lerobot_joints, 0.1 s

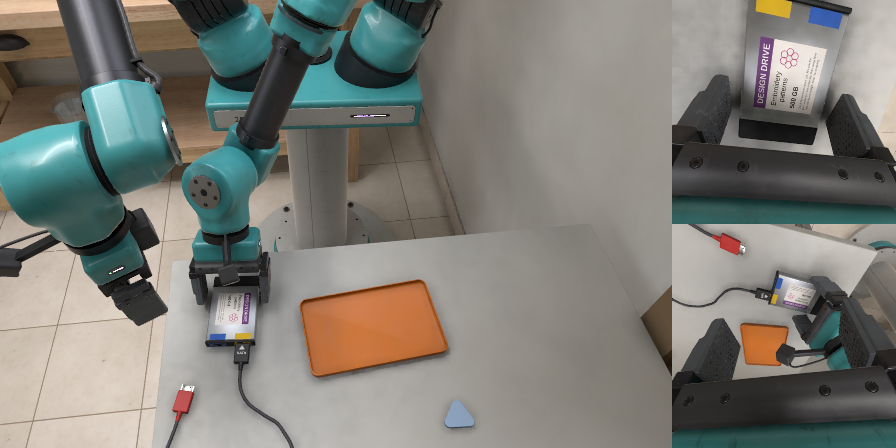R joints -9 42 80 -17 63 -99, 707 -215 199, -3 7 -100, -89 -45 -1, 94. L joints -31 59 108 -88 29 111, 624 -132 25, 41 0 -91, -1 -100 0, 90. Camera 1052 19 726, -62 2 -78, 3 100 -1
{"right_j1.pos": -9.1, "right_j2.pos": 42.2, "right_j3.pos": 80.0, "right_j4.pos": -17.2, "right_j5.pos": 63.2, "right_j6.pos": -99.1, "right_grip.pos": 100, "left_j1.pos": -31.2, "left_j2.pos": 58.9, "left_j3.pos": 107.9, "left_j4.pos": -88.4, "left_j5.pos": 28.6, "left_j6.pos": 111.5, "left_grip.pos": 96}

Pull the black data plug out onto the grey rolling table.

{"right_j1.pos": -8.8, "right_j2.pos": 43.6, "right_j3.pos": 77.7, "right_j4.pos": -16.6, "right_j5.pos": 64.6, "right_j6.pos": -104.6, "right_grip.pos": 100, "left_j1.pos": -31.0, "left_j2.pos": 59.3, "left_j3.pos": 107.8, "left_j4.pos": -89.4, "left_j5.pos": 28.5, "left_j6.pos": 112.3, "left_grip.pos": 96}
